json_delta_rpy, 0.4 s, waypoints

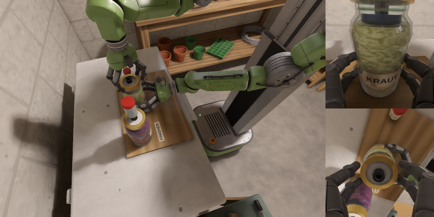R 649 22 177, 0 -1 -100, -91 -42 0, 73, tips 19 -44 146, 18 45 147, -18 45 147, -18 -44 147. L 642 23 63, 97 -11 -21, -11 -99 0, 80, tips 18 48 147, 18 -48 147, -18 -48 146, -18 48 147. Base. Camera 618 427 586, -12 -52 -85, -96 27 -3

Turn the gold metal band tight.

{"right": {"position": {"x": 0.3, "y": -0.2, "z": 0.2}, "rotation": {"roll": 0.0, "pitch": 0.0, "yaw": -0.2}, "grip": 0.51, "thumb": {"thumb_x": 0.0, "thumb_y": 5.0, "thumb_z": 0.0}, "index": {"index_x": 0.0, "index_y": -4.0, "index_z": 0.0}, "middle": {"middle_x": 0.0, "middle_y": -5.0, "middle_z": 0.0}, "ring": {"ring_x": 0.0, "ring_y": 5.0, "ring_z": 0.0}}, "left": {"position": {"x": 0.0, "y": -0.4, "z": 0.0}, "rotation": {"roll": -0.3, "pitch": 0.1, "yaw": 0.2}, "grip": 0.52, "thumb": {"thumb_x": 0.0, "thumb_y": -26.3, "thumb_z": -3.7}, "index": {"index_x": 0.0, "index_y": 40.6, "index_z": -9.0}, "middle": {"middle_x": 0.0, "middle_y": 39.0, "middle_z": -7.4}, "ring": {"ring_x": 0.0, "ring_y": -39.4, "ring_z": -8.0}}, "base": {"forward": 0.0, "left": 0.5, "turn_left": 0.0}}
